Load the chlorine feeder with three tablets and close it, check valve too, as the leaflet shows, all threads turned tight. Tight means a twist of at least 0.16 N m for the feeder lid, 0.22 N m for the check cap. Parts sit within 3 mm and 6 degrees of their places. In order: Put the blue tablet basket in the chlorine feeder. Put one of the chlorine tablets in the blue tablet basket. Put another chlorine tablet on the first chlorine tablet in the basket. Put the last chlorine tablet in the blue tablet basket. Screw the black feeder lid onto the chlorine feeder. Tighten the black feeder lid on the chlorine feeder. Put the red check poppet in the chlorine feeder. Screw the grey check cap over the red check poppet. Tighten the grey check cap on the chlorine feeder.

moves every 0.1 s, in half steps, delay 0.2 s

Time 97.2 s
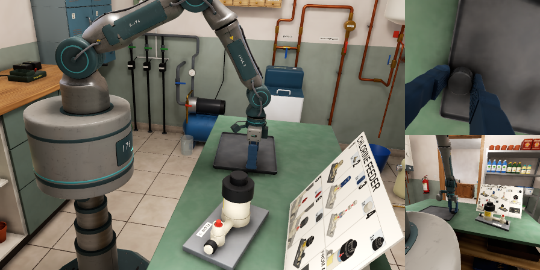C524 R549645516500600500521500598037e494502516

R498498500500500500493
R498498500500500500504
hold
hold
hold
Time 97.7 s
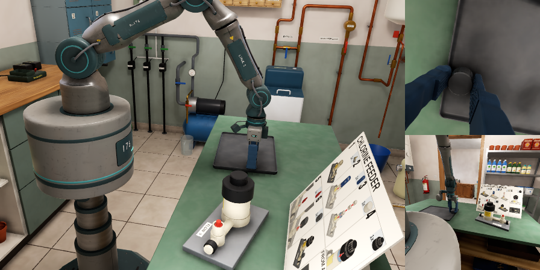C524 R549645517500600500521500598037e494502516

hold
R498478498500500500490
R495460495500496500500
R479446476500484498500
R458446451500468500500
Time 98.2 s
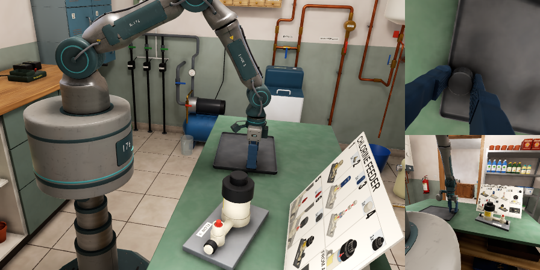C524 R549643516500600500520500598037e493499516

R438454424500452500500
R424468403500440502500
R417474398498434502500
R416472399498432502500
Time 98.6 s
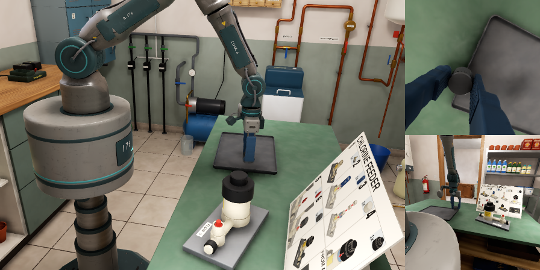C524 R539633504501600500492500600037e484487507

R414470401498432501500
R412470401497432501500
R413468404497434501500
R413466404496432502500
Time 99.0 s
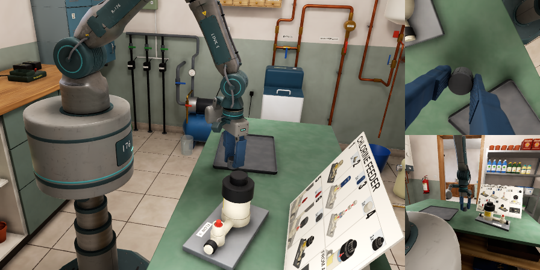C524 R522627483501600501444500583037e473478494

R418468401497430503500
R427472395497428502500
R447482383497424502500
R467490373496420501500
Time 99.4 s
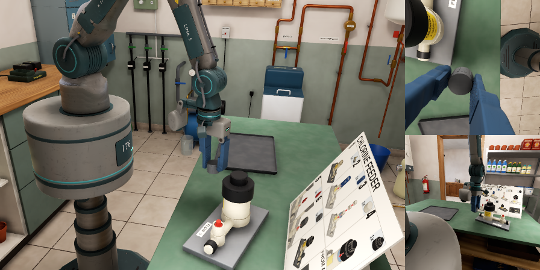C524 R504620461501600501410500544037e461472482

R492500370498418500500
R510506373498422500500
R525512386496432502500
R532514405496444501500
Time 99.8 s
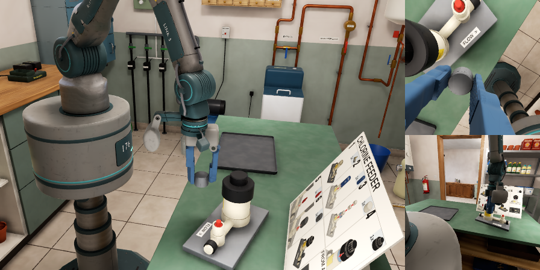C524 R499619435500600502401501485037e457477468

R527510435496462499500
R519506460496476498500
R508502481
R503500495
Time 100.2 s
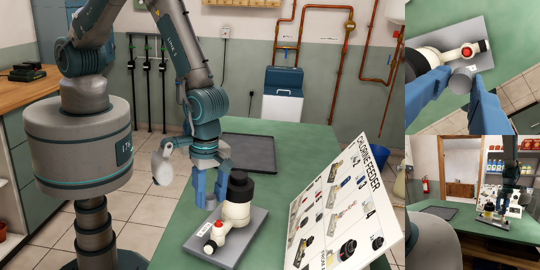C524 R504622416500600501413500451037e460485460

hold
hold
hold
hold
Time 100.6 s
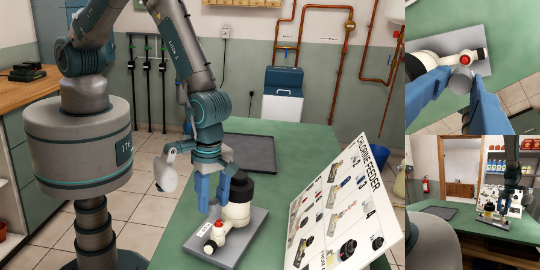C524 R505623415500600500414500448037e460486460

R500496504
hold
R500496504
hold
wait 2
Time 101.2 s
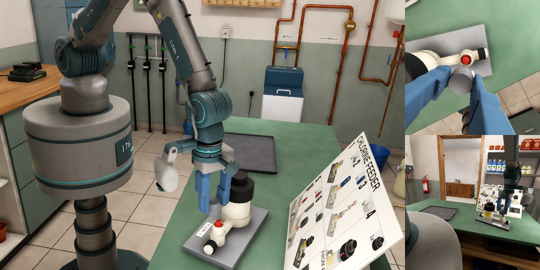C524 R505623415500600500414500448037e461486460

R505500491500500500504
R514502481
R516512477
R514520481
R509520489
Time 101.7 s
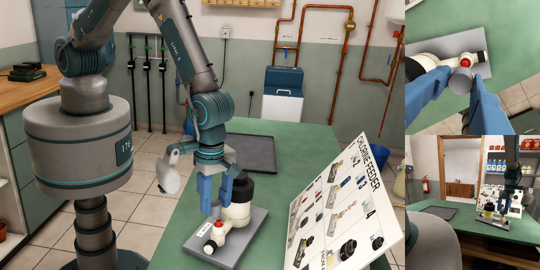C524 R508623412500600500414500448037e462489458

R501518498
R498516503
R499514502
R499512502
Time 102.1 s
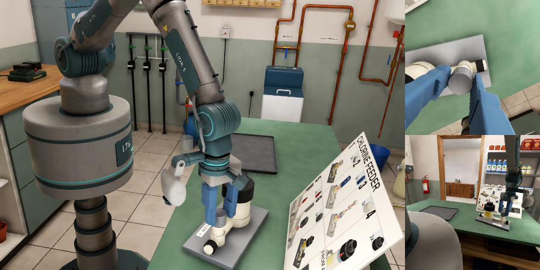C524 R509628410500600500414500448037e464493456

R499510502
hold
hold
R496502507501530498500
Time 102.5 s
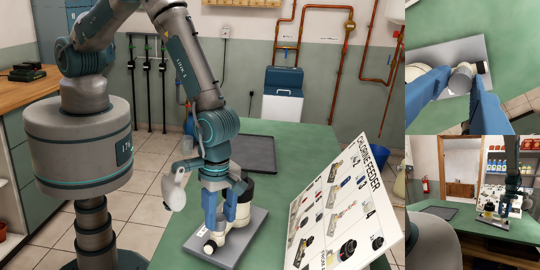C524 R509631410500600500414500448037e465494455

R493502512501564498500
R494500517500592500500
R498500520502608501500
R501500520502614500500
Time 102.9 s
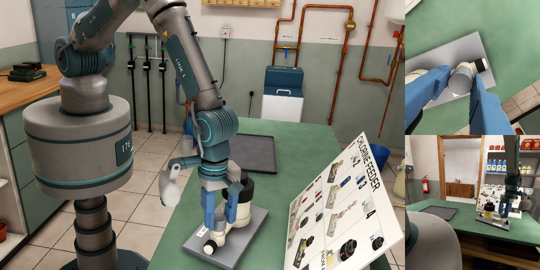C524 R509631411500600500403500477037e465493456

R506500520502614500500
R510500518503616497500
R512498516503616496500
R516498512503616497500
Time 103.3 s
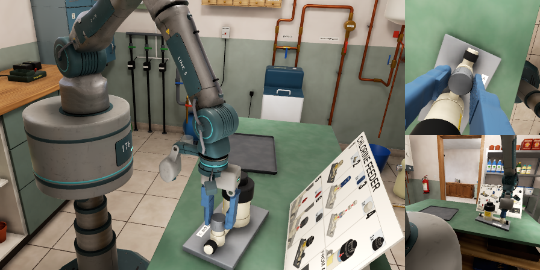C524 R509631415499600499419500558037e466492458

R517498510501614498500
R517498505502614496500
R518498501503614496500
R518498496502614498500
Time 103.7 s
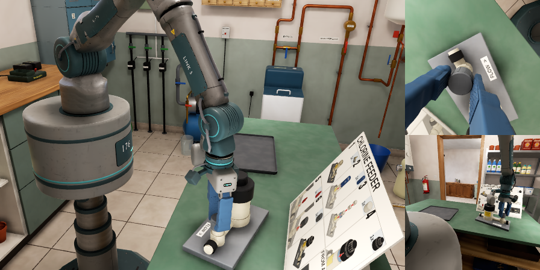C524 R513631417499600499492501600037e467493459

R517498492501614498500
R514498488500614496500
R512498486499614496500
R508498483500614497500
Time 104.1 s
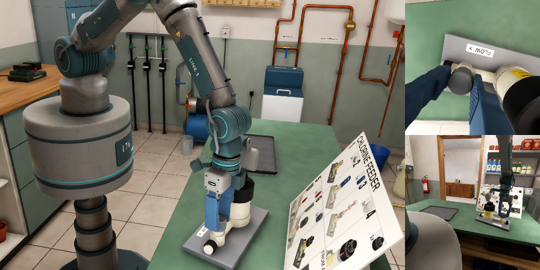C524 R516631416499600500571501571037e469496458

R504498482499614497500
R499498481499616498500
R495498482498616498500
R491498483500614498500
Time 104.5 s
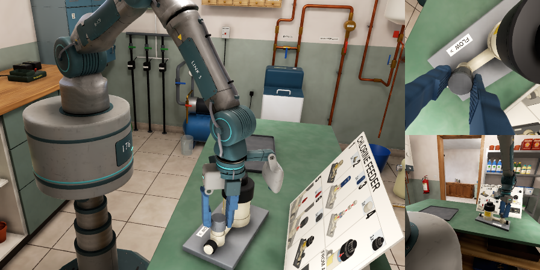C524 R518631412499600501600501492037e469498457

R487498486499614498500
R485498489497614500500
R481498491499614501500
R480498495499614502500
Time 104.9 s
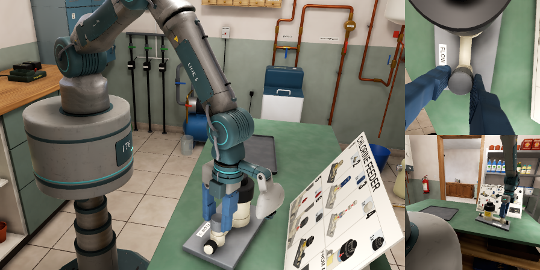C524 R516631409500600501558501418037e467498455

R479498500499612502500
R482498502500598500500
R484498504500576500500
R490498503501544502500
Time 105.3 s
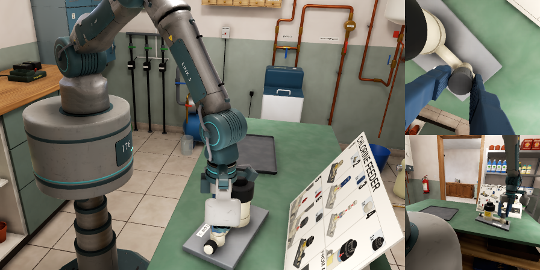C524 R512631408501600500478500403037e466496454

hold
hold
hold
R498498501500498500512
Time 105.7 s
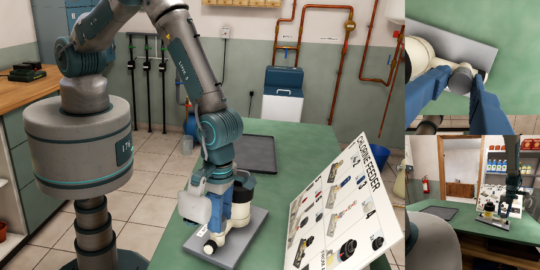C524 R511631408500600500452500412037e465496454

hold
hold
hold
hold
hold
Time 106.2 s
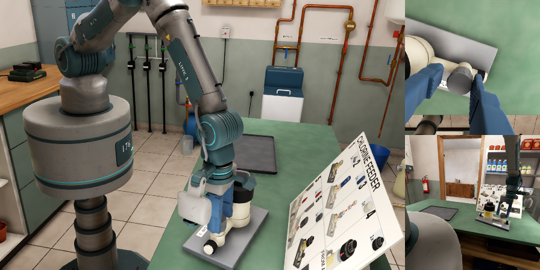C524 R511632408500600500452500412049e465496454

R498494501500496500500
R498494496500488500500
R502494495500472500500
R505496497498450501500
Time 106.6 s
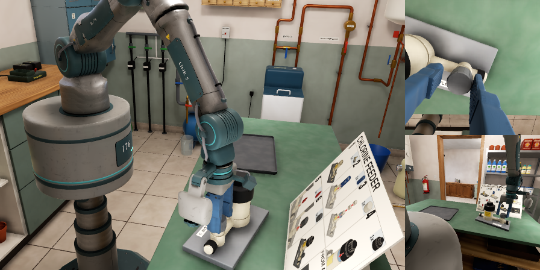C524 R511631407500600500456500410049e465496454

R511496500497426499500
R518498503499406498500
R519498506500394500500
R518498507498392500500
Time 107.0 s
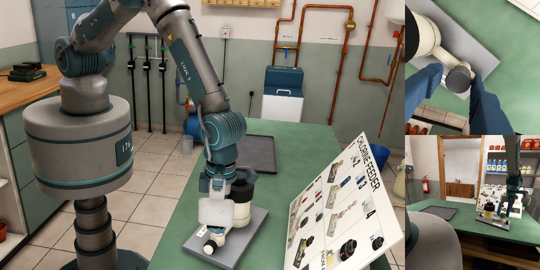C524 R514631407500600500507500400049e466497454

R518496511498392499500
R514496516500392500500
R510496519500392500500
R506498521499392498500
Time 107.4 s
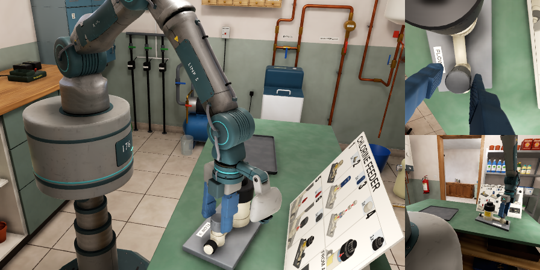C524 R518631409500600500578500437049e468498456

R503496523499392498500
R500496523500392500500
R495498522500392500500
R491498521500392500500
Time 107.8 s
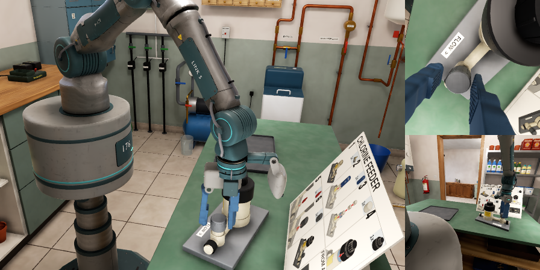C524 R519631413500600500599500513049e469497458

R487496519500392500500
R482496517499392502500
R479498513499392501500
R480498509500392500500
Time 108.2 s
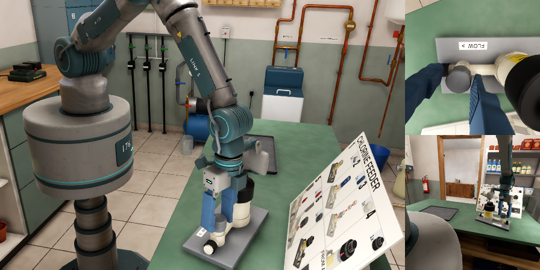C524 R517631417500600500558500581049e469494459

R478496505500392500500
R478496501500392500500
R478498498498392500500
R479498494498392502500
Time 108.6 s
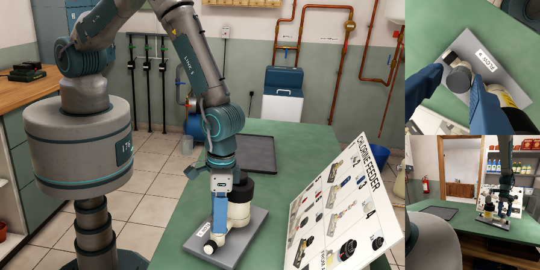C524 R512631418500600500480500598049e467492459

R482496490499400502500
R488498489500414500500
R496498490500438500500
R501498494498466501500
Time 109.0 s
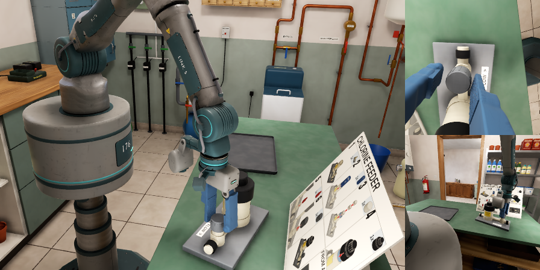C524 R509631415500600500419500559049e465492458

R501498497498486501500
hold
R500498500500500500482
hold
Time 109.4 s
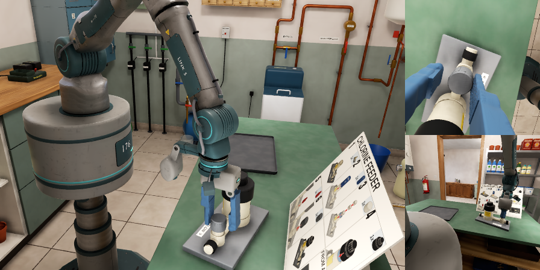C524 R509631414500600500410500545049e465493457

hold
hold
R502498504499516498500
R504498507499546498493
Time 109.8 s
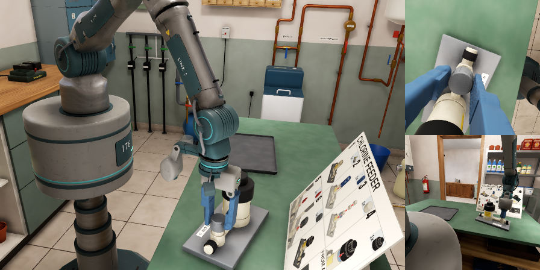C524 R509631414499600500410499544037e465493457

R508498510499576498504
R511498512499598498500
R515498510500608497500
R517498507501612498500
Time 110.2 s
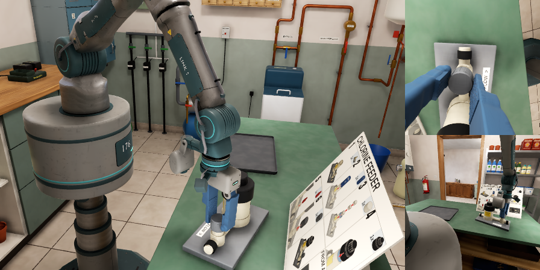C524 R511631416499600500443500582037e466493458

R516498503501614498500
R516498499501614496500
R516498496500612496500
R515498492500612498500
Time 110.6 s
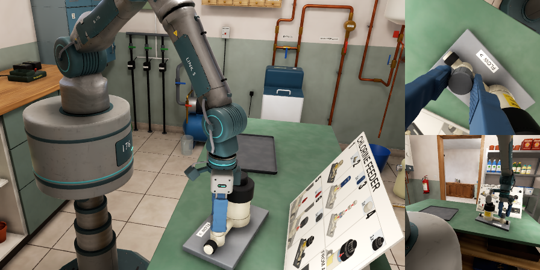C524 R514631417499600500523500597037e468494459

R513498490501612497500
R510498487500614497500
R506498484498614499500
R502498483498612499500
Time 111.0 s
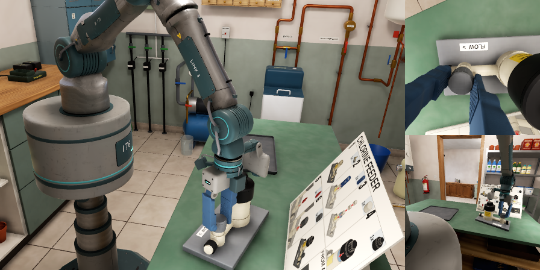C524 R517631415499600501588500548037e469496458

R499498483499612498500
R495498484498614498500
R492498485498614500500
R489498487500612500500
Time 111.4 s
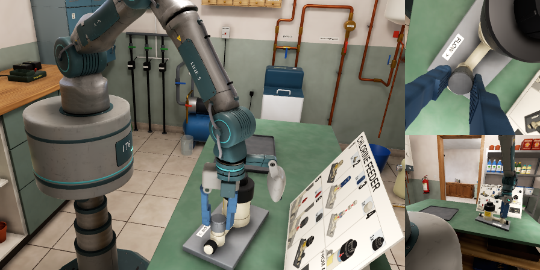C524 R518632411500600501594500466037e469498456

R485498491500610500500
R482498493499610501500
R481498497499612502500
R480498501500612500500
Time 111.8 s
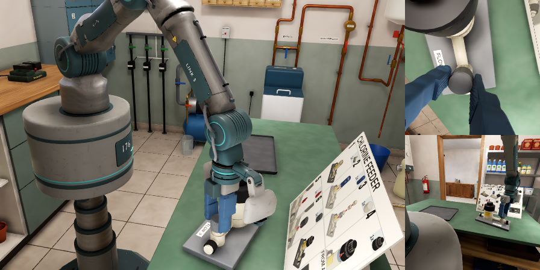C524 R515632408500600500537500407037e467498455

R483498503500602500500
R484498505502586502500
R489498505502560502500
R495498504501526502500
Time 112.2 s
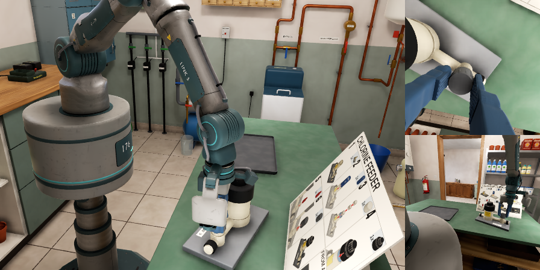C524 R512632408501600500463500407037e466496454

R497498504500506500500
R499498503
hold
R499498503500500500512
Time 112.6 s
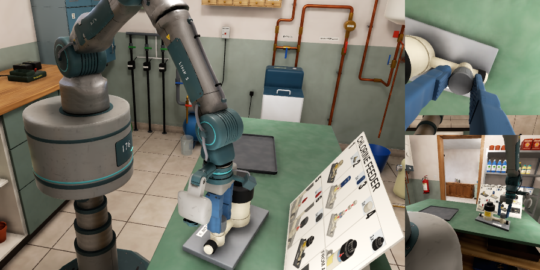C524 R511632408500600500452500412037e465496454

hold
hold
hold
hold
hold
